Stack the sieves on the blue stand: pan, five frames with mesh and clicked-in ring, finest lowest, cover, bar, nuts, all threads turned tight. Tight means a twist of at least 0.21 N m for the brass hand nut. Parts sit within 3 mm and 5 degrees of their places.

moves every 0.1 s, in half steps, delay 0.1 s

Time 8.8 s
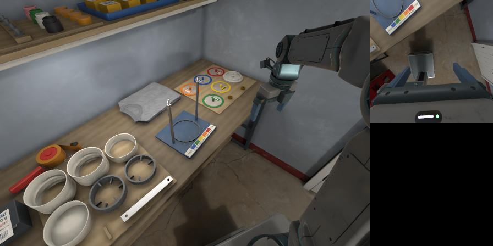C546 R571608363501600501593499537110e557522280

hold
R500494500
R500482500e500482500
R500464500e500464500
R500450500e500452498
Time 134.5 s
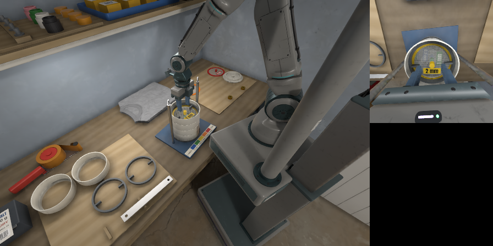C546 R494634409500600500563500578050e547510382

R403474488500522498500
R399496468500526498500
R408516449500528500500
R416526436500528502500
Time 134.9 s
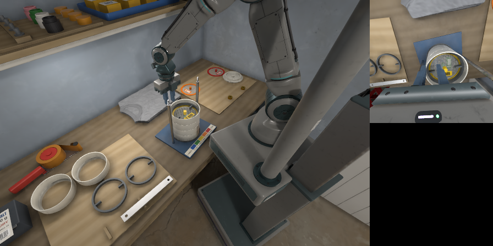C546 R477627407501600500573499568026e540513381

R425536429500530500500
R428540425500532500500
R432540422500532500500
R432536420500532502500
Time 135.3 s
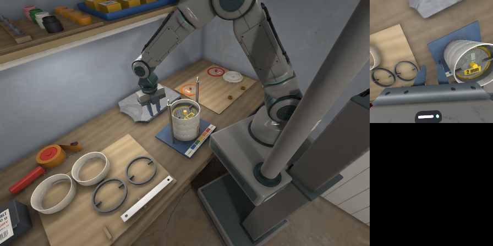C546 R460634393501600500586499551026e527520376

R430530422502532502500
R424528425500532502500
R417526430500532500500
R414526436500530500500
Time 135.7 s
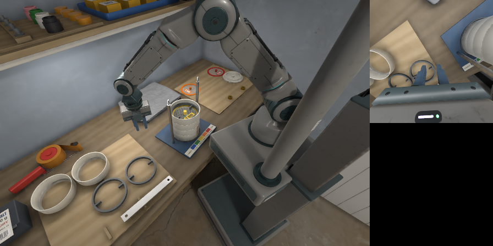C546 R446640377500600500595500531026e516529367

R414528437500528500500
R414530439500528502500
R413534441500526502500
R413538443500524502500
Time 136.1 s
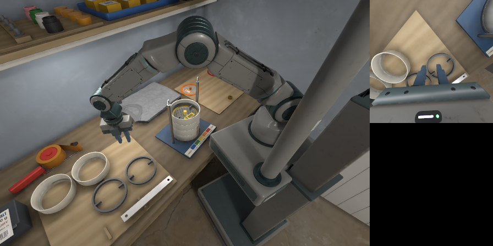C546 R428646364501600500599499510026e504544359

R419544446500520500500
R428548452500514500500
R443548462500508502500
R457548472
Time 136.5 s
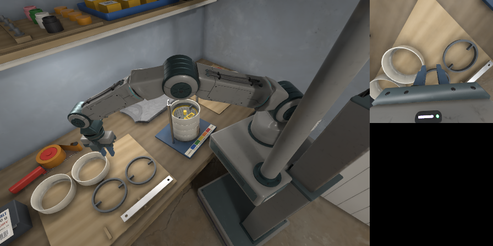C546 R412655353501600500600499496026e494566354

R474540484
R487532494
R494516499
hold
